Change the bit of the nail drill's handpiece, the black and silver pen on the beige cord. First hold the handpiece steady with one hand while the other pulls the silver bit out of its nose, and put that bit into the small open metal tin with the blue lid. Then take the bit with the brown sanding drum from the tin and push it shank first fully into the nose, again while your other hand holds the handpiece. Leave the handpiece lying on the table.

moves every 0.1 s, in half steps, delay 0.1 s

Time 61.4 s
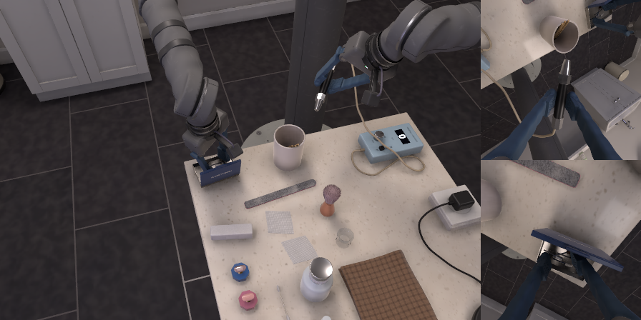C553 R484710404509599511441514421035e454623473 L543666426457581540417447517018e650619429

R498504499495500504500
R498504499495500504497
R497504498495500504500
R495504496496500505500
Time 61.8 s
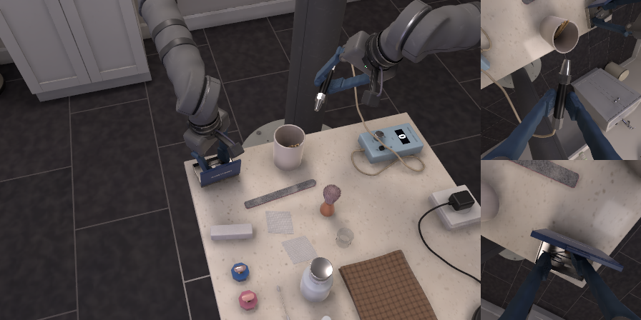C553 R484710404507599509441511420035e453623474 L543666426457581540417447517018e650619429

hold
hold
R500500497
R500500497500500500496
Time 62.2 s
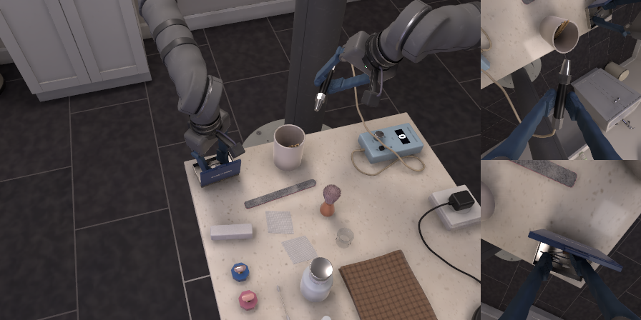C553 R483711403505600507440509420032e452623474 L543666426457581540417447517018e650619429

R498502496
R497502498501500498500
R497502498502500497500
hold
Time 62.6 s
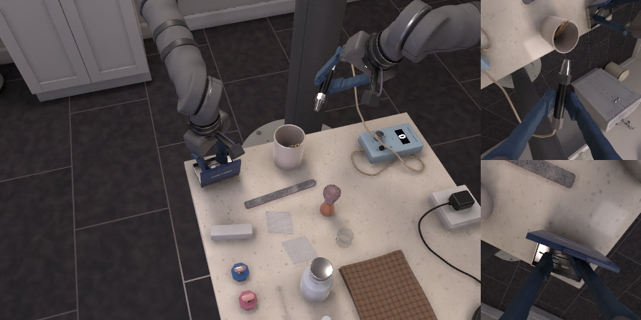C553 R483711403505600507440509420028e453623474 L543666426457581540417447517018e650619429

R500500497502500497500
hold
R498500499504500498500
hold
